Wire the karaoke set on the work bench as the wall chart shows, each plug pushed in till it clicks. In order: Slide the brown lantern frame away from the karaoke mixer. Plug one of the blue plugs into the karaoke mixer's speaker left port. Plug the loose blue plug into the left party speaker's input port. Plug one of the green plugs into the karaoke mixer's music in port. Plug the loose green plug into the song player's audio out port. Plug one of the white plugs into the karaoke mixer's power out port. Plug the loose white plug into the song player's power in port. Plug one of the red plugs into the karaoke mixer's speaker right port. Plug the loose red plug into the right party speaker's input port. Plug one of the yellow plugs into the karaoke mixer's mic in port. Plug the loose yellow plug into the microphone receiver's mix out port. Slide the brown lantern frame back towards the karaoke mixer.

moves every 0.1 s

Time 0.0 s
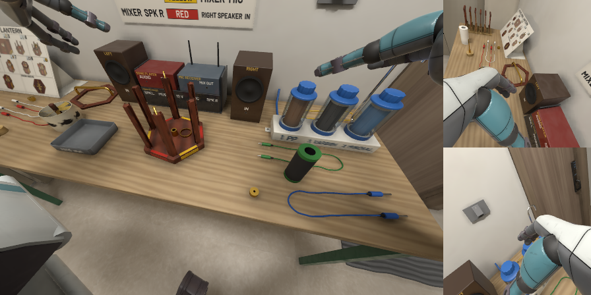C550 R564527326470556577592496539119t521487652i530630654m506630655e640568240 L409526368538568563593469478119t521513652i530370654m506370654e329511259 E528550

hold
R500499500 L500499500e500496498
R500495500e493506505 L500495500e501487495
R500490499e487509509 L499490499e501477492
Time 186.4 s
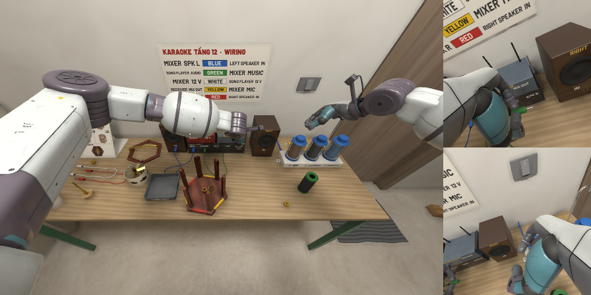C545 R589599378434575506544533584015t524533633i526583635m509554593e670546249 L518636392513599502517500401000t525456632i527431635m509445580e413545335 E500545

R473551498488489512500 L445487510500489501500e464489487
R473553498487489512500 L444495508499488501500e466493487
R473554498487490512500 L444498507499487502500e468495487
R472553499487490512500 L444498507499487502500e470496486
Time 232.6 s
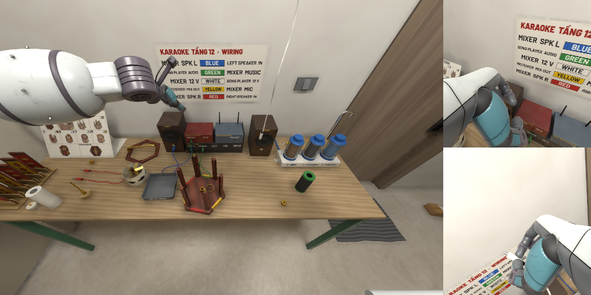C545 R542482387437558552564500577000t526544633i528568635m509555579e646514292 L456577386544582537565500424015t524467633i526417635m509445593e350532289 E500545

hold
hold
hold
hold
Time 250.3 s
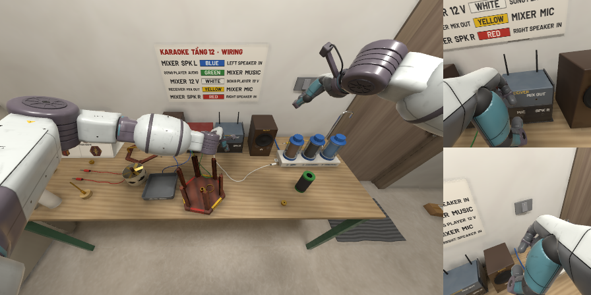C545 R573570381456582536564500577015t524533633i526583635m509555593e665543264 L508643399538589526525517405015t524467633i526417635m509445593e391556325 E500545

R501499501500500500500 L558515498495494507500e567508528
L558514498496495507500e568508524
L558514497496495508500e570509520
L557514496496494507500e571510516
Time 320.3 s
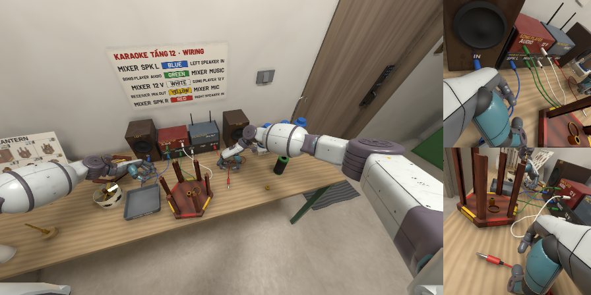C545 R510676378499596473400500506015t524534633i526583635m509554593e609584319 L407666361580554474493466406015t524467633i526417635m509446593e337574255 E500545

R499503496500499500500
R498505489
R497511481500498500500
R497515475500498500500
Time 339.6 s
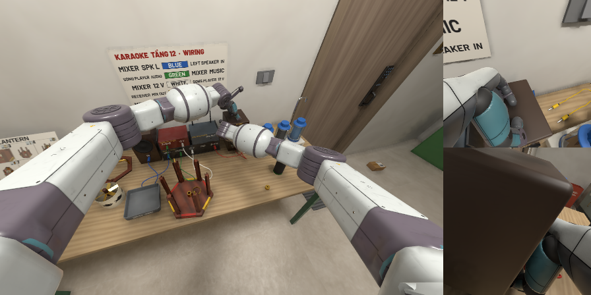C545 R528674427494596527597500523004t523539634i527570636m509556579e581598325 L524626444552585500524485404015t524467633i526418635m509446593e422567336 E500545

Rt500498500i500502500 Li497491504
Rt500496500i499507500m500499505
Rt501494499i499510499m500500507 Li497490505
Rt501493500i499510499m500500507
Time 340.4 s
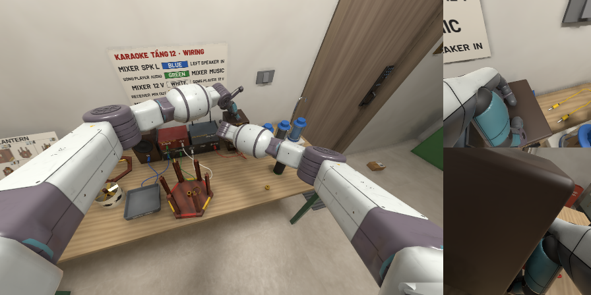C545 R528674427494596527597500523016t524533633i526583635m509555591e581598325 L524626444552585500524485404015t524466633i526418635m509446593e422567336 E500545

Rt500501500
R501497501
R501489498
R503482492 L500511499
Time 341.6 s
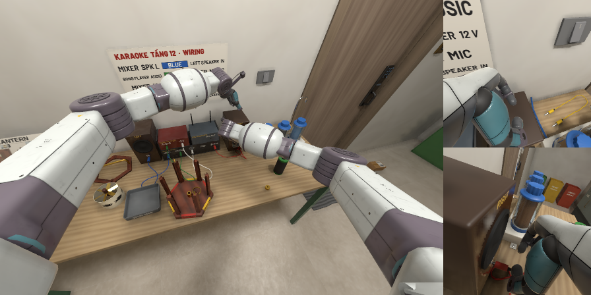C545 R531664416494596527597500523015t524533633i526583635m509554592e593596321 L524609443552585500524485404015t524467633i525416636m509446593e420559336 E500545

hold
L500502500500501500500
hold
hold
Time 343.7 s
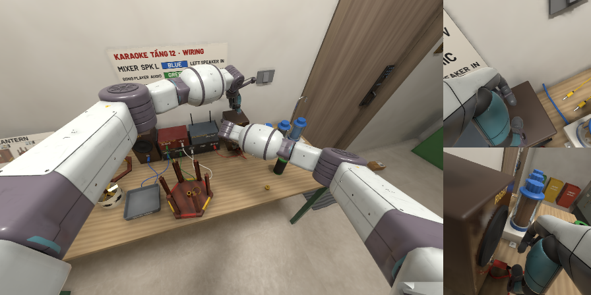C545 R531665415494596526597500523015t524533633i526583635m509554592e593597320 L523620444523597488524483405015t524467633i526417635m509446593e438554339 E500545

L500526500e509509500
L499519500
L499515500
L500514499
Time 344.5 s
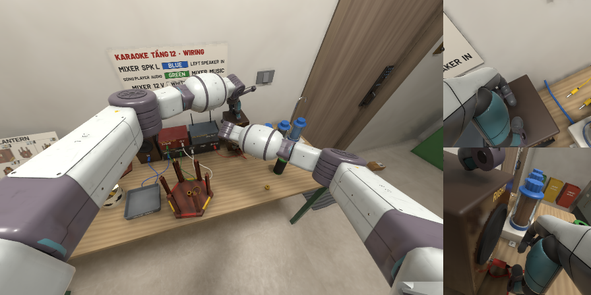C545 R531666415494596526597500523015t524533633i526583635m509554592e593597321 L523628445521597491525485404014t524466633i526419632m509446593e441558340 E500545

Li499497505
Li499496505
R500501506 Li498496506
R499506512501500500500 L501515498i498495506
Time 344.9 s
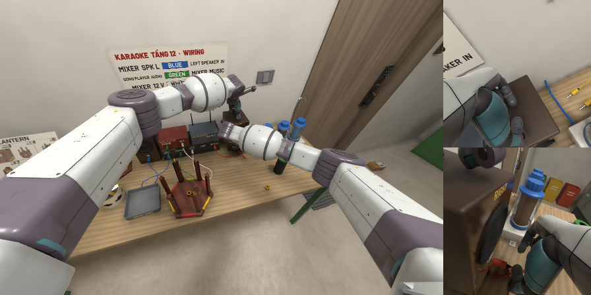C545 R531666416494596526597500523015t524533633i526583635m509554592e593597321 L523627445520597491525486404014t524466633i526420633m509446593e441558340 E500545

R497512517502500500500e489500505
R497515519 Li498494506
R497516517502500501500 Li498493507
R499515512 Li498492507
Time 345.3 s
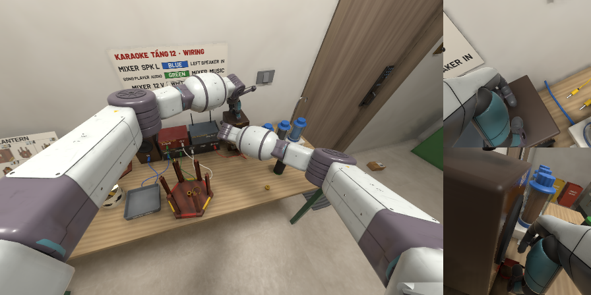C545 R530673422493596528597500523015t524533633i526583635m509554592e588598322 L523627445521597491525486404013t524466633i526420634m509446593e441557340 E500545

R499515508
R500512507 Li498491507
R500509505 Li498491507
R500505503 Li498490507
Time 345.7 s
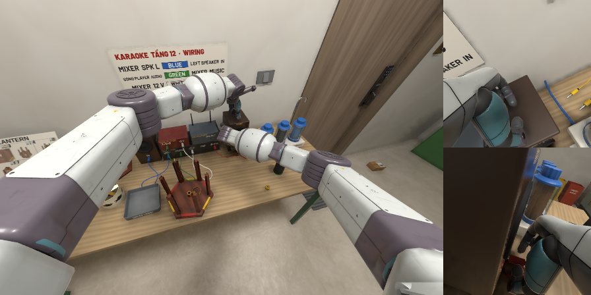C545 R530677423493596529597500523015t524533633i526583635m509554592e585601322 L523627445521597491525486404014t524466633i526420635m509446593e441557340 E500545

hold
Li497489506
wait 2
Li497489506
R500500504
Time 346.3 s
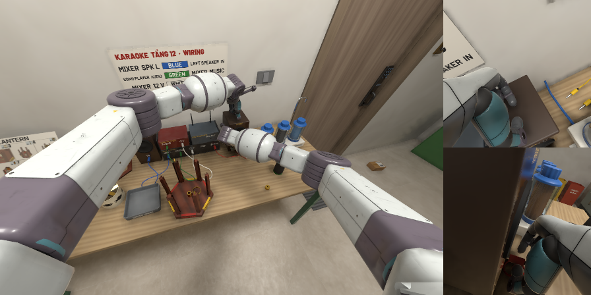C545 R530677423493595529597500523015t524533633i526583635m509554592e585601322 L523627445521597491525486404014t524466633i526419635m509446593e441557340 E500545

R500500506 Li497488506
R500500506
hold
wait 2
Rt500503500i500497500 Li497488506
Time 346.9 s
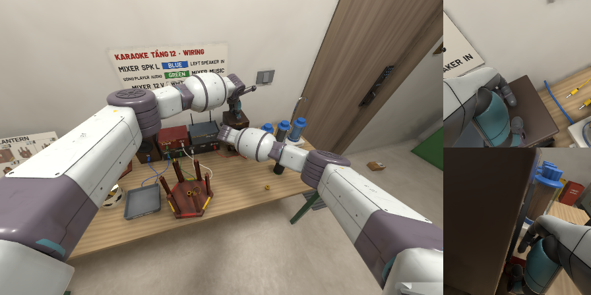C545 R529676424493595529597500523015t524533633i526583635m509554592e585600323 L523627445521597491525486404014t524466633i526418635m509446593e441557340 E500545

Rt500505500i500495500
Li497487506
Ri501495500
Rt500497500i501495500
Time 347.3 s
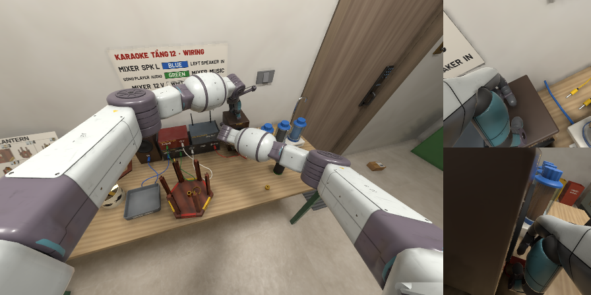C545 R529676424493595529597500523008t524537633i526577635m509554592e585600323 L523627445521597491525486404014t524466633i526418635m509446593e441557340 E500545

hold
Ri500496501
Ri500496500
Ri500495500
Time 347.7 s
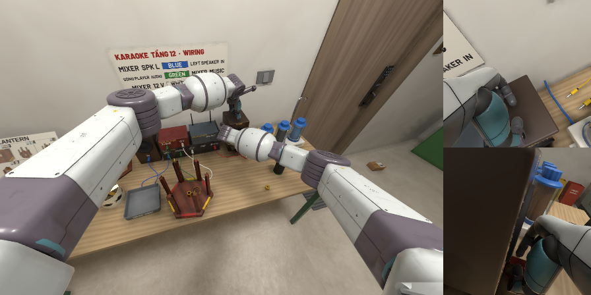C545 R529676424493595529597500523008t524534633i527572636m509554592e585600323 L523627445521597491525486404015t524466633i526418635m509446593e440557340 E500545

Ri501495500
Ri501495500
Rt500502499i500499499
Rt501507498i501495497m500500498
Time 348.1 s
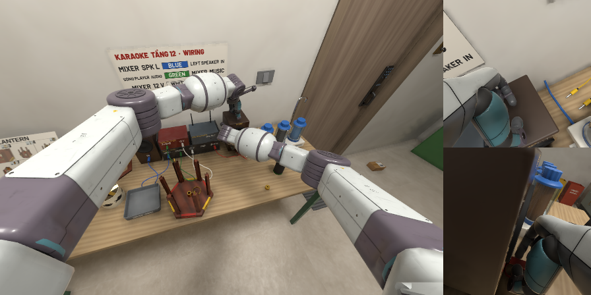C545 R530676424493595529597500523006t524535633i528567636m509554592e585600323 L523627445521597491525486404015t524466633i526418635m509446593e440557340 E500545

Rt501513496i502491494m500499496
Rt501515494i502488492
Rm500500496 Li497487506
Rt501515494i500484491m500500496
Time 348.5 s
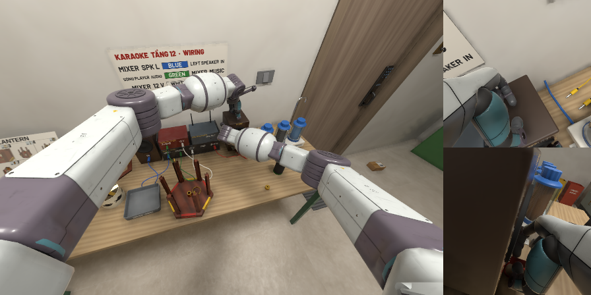C545 R530676424494595529597500523002t525538633i536567635m509553588e585600323 L523627445521597491525486404015t524466633i526417635m509446593e440557340 E500545

Rt501516493m500500496 Li497487507
Rt502516493m500500496
Rm500500496
hold
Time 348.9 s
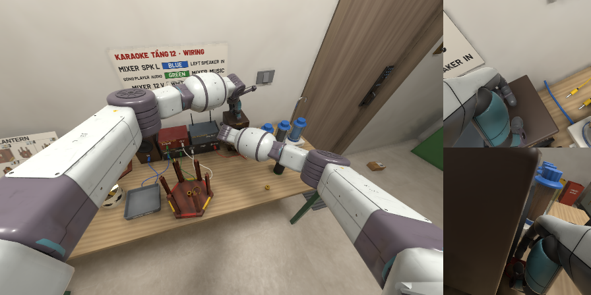C545 R529676425493595529597500523001t523539633i528566636m509554583e585600323 L523627445521597491525486404015t524466633i526418635m509446593e441557340 E500545

Rm500501497
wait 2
R500503503t504516493m500501498
R500503504 Li497486506
R500502506
R499502508 L500518500
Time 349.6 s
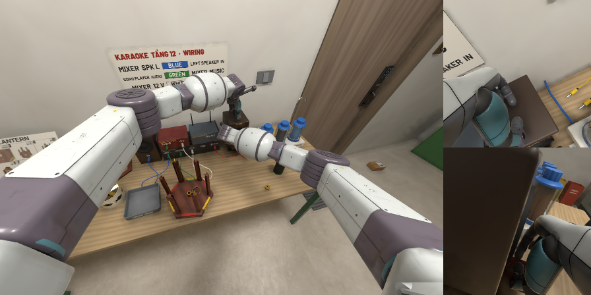C545 R529676425493595529597500523002t523539633i528566636m509556578e584600323 L523627445521597491525486404015t524466633i525417636m509446593e440557341 E500545

R499502510
R498503512
R498503512
R498503512 Li498488505
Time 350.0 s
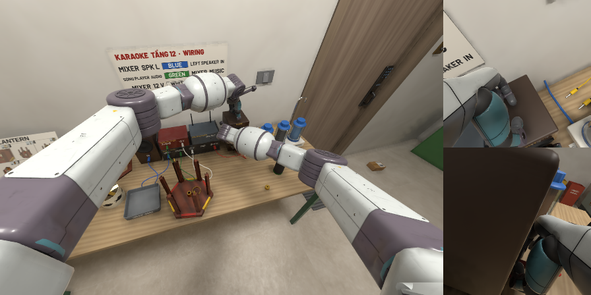C545 R529676427493595529597500523002t523539633i528566636m509556578e582600324 L523627445521597491525486404015t524466633i525416636m509446593e440557341 E500545

R498503512e491495505
R498503513 Li498489505
hold
Li498491505
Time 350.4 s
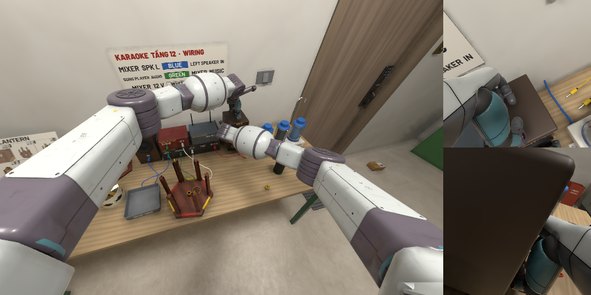C545 R528676429493595529597500523002t521539633i528566636m509556578e581599325 L523627445521597491525486404016t524467633i525414636m509446593e440557341 E500545

Li498492505
R499503508 Li498493505
hold
R499502508t504512495i502488492 Li498494505
R499500508t504509496i502490494
R500499508t503508497i501492495 Li498494505
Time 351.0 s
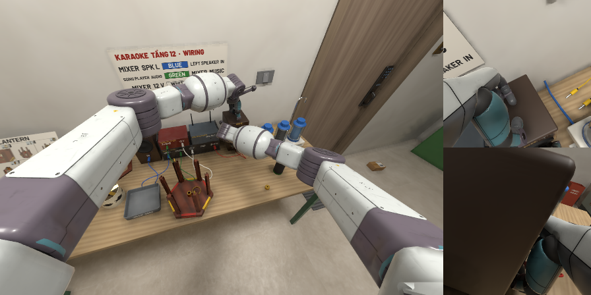C545 R528676429493595529597500523002t521539633i528566636m509556578e581599325 L523627445521597491525486404016t524467633i525415636m509446593e440557341 E500545

R500497507500500500500t504506498i501493496 Li498494505
R501497506t503505498i500494496 Li499495505
R501498504i501494496
R501498503t502505498i501495496
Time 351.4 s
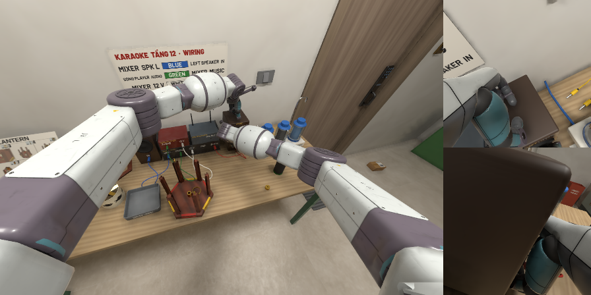C545 R529675428493595529597500523003t523538633i528567637m509556578e582599324 L523627445521597491525486404015t524466633i526417636m509446593e441557340 E500545

Rt502504498
Ri501495497 Li498493505
Ri501496497
Rt501504498m500500501
Rt500503499i500497498
Rt500501500i500499500m500500501
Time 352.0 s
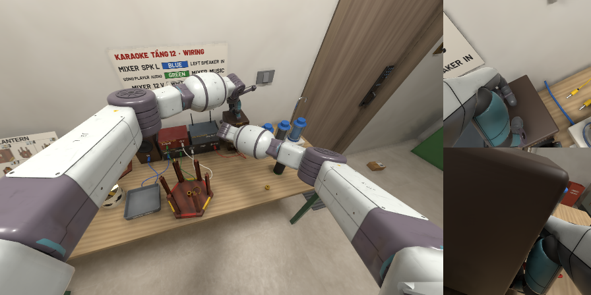C545 R529675428493595529597500523003t523538634i528567636m509556579e582599324 L523627445521597491525486404015t524466633i526418635m509446593e441557340 E500545

Rt500499500i500501500m500500499
Rm500500499 Li498493504
Rt500499500i500502500
Rt500499500
Rt500497500i499504500
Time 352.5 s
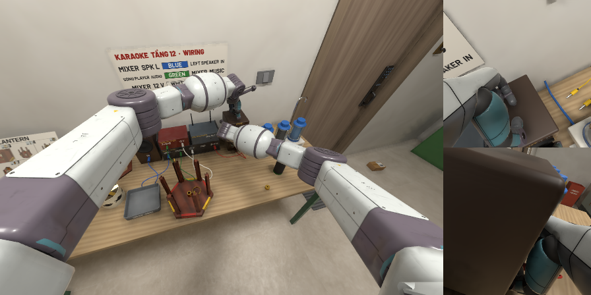C545 R529674428493595529597500523005t523536634i528568636m509556578e582599324 L523627445521597491525486404015t524466633i526417635m509446593e441557340 E500545

Rt501495500i499510500m500499504
Rt501493501i498517499m500499507
Rt501495499i498517498m500501509
Rt501499499i499510499m500500508
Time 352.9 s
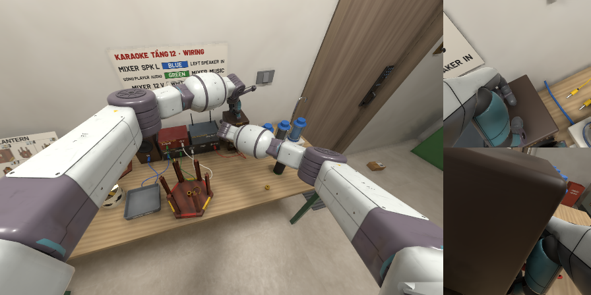C545 R529674428493595529597500523020t524529634i526584635m509555585e582599324 L523627445521597491525486404015t524466633i526417635m509446593e441557340 E500545

Ri499500500m500500507 Li498494505
Rt500501500i500496501
Rm500500503
hold
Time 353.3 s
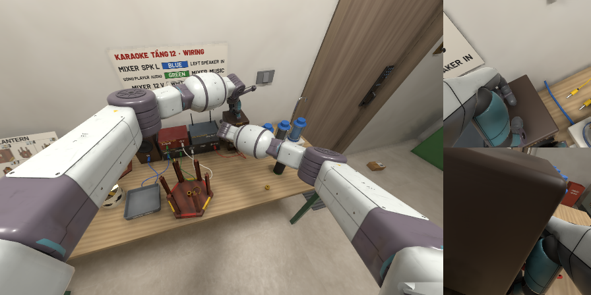C545 R529674428493595529597500523019t524530633i526583635m509555593e582598324 L523627445521597491525486404015t524466633i526417635m509446593e441557340 E500545

Ri500499500
Li498494506
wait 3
R501501501 Li498493505
R501493499
R502484495 L500516497
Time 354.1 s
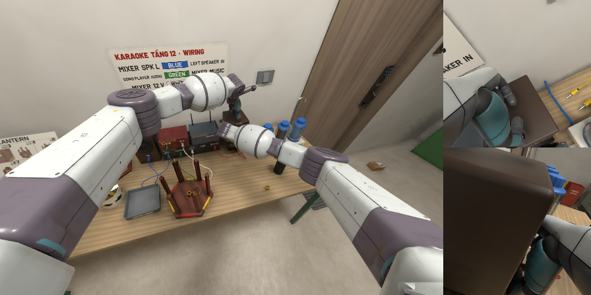C545 R529672427493595529597500523018t524530633i526583635m509555593e583598324 L523627445521597491525486404015t524466633i526417635m509446593e441557340 E500545

R505480485t500501500 L500508498
R507483476t500502500e527495493 L500498498497500500500
R507489475t500503500e525496493 L500487499
R505491480 L500477500499500500500
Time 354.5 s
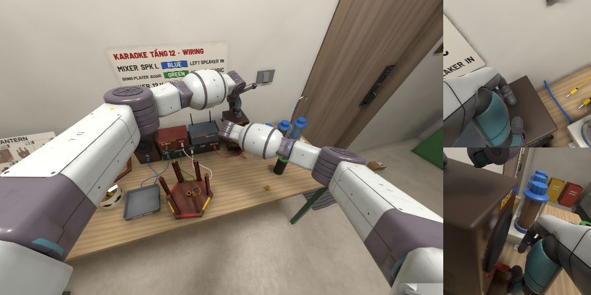C545 R531664418493595530597500523016t524532633i526583635m509555593e592596321 L523623443520597490525485404018t524466633i524411640m509446593e439556339 E500545

R503497487t500502500 L499471502i500502498
L499474500500500500500i501506495e499484500
L499477500e499485500
L500481501e499488500
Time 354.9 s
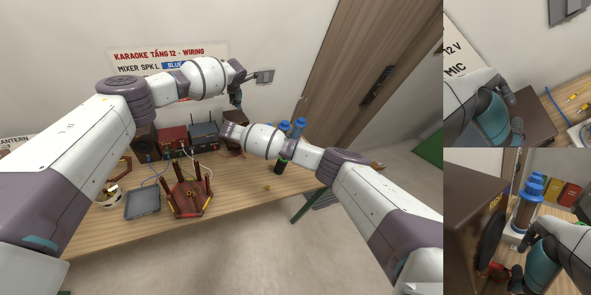C545 R532663416493595530597500523015t524533633i526583635m509555593e595596320 L522611444520597491525486404015t524467633i525416636m509446593e438549340 E500545

L500490501500500500500i500501499
hold
hold
hold
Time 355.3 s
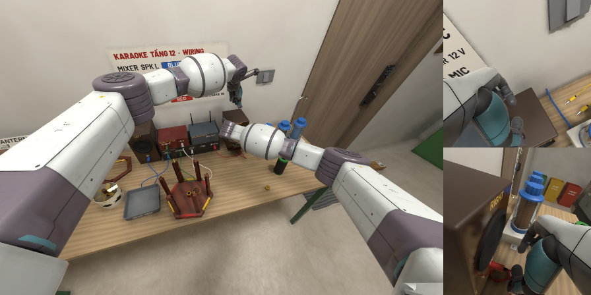C545 R532664416493595529597500523015t524534633i526583635m509555593e595596320 L522608444520598491525486404015t524466633i526417635m509446593e438547340 E500545

hold
hold
hold
R500504497
R500505496
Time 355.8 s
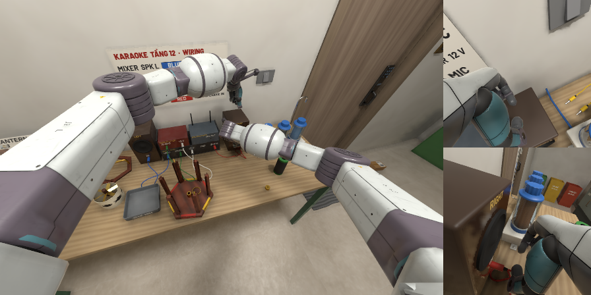C545 R532664416493595529597500523015t524534633i526583635m509555593e595596320 L522609444520598491525486404015t524466633i526417635m509446593e438547340 E500545

R500505496
hold
hold
hold
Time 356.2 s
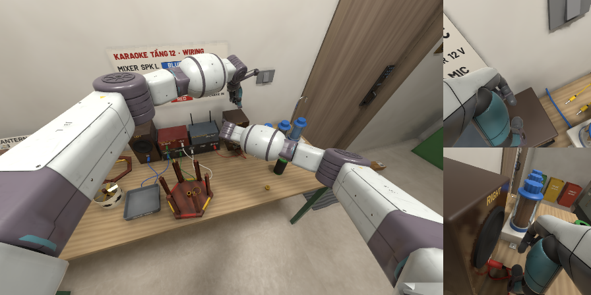C545 R532665415493595529597500523015t524534633i526583635m509555593e595597320 L522609444520598491525486404015t524466633i526417635m509446593e438547340 E500545

R502492492 L500491500
R504481484 L498479498500499500500
R508466476e525488494 L492464493501498499500
R510459471501498500500e530484492 L484462484502496497500
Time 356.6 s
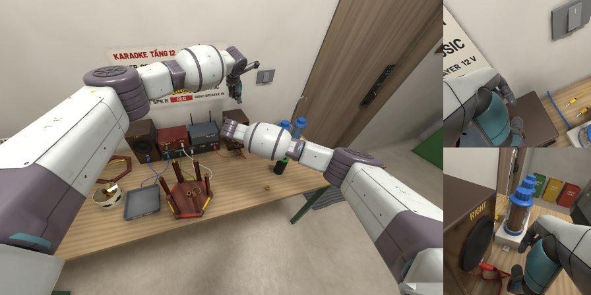C545 R534655408493595530597500523015t524534633i526583635m509555593e601595318 L520599442521597492527487405015t524466633i526417635m509446593e435543339 E500545

R510453471502496501500e534482490 L471468475504494496500
R508450474502493502500e535480489 L462479468505493495500
R507447480503490503500e536478489 L456489464505492494500
R507445485504487503500e537475487 L456491464504492494500
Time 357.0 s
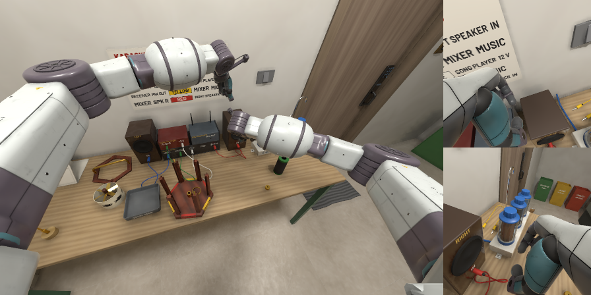C545 R537634399487593534594501534015t524534633i526583635m509555593e615587314 L506590430529596503536492407015t524466633i526417635m509446593e412539335 E500545

R508444487505485503500e537474485 L457491463504492494500
R509443488505484504500e537473482 L459491462505492494500
R509443488505484504500e536474480 L458492461505491494500
R508442489506485504500e534474479 L457492462505491494500
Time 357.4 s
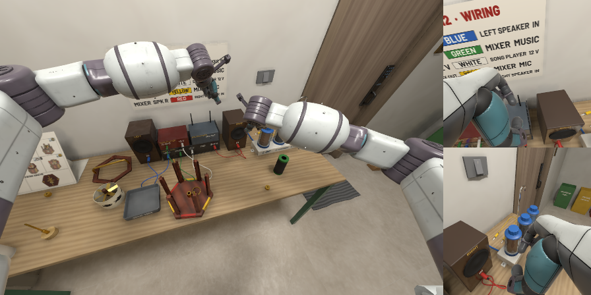C545 R540611395475590537585502553015t524534633i526583635m509555593e629576308 L490586416536592515546496412015t524466633i526417635m509446593e387539324 E500545

R507443489506485505500e533474478 L457491463505492494500
R507445489506485505500e532476476 L457493463504492494500
R507446489506485504500e529477476 L457493463504492495500
R507447490506485504500e526478476 L458491463505492495500
